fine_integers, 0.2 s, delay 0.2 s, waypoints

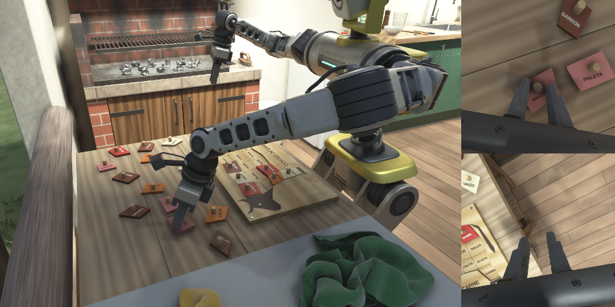R 315 -422 171, 24 -4 -97, -15 -99 0, 25. L 549 149 24, 33 -16 -93, -44 -90 0, 25. Base. Camera 613 746 498, -26 -84 -47, -95 30 0
31514,-42216,17072,30874,-2245,3814,2538,54899,14873,2443,29298,-6704,5579,2467,0,0,0

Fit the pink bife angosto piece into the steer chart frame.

31537,-42245,17094,30876,-2246,3812,2538,54916,14879,2728,29316,-6678,5546,767,17,-3,-8
